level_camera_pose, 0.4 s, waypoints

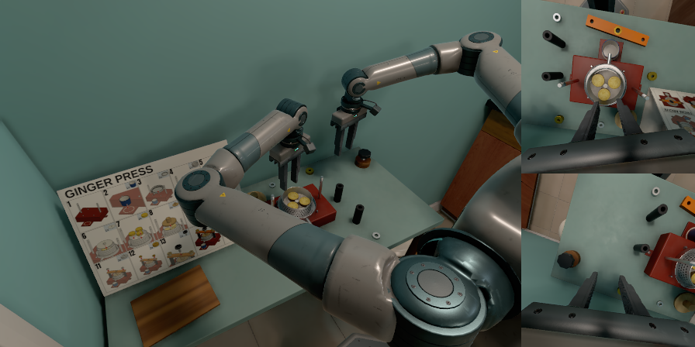R 274 695 866, 0 100 0, -80 0 -60, 50. L 63 692 696, 0 100 0, -74 0 -67, 40. Base. Camera 841, -3 68 73, 100 4 0
R569674467500600500420500440050 L516673424500600500426500433040 B500500500

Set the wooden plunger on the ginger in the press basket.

R568674467500600500420500440050 L504678429500600500465500406045
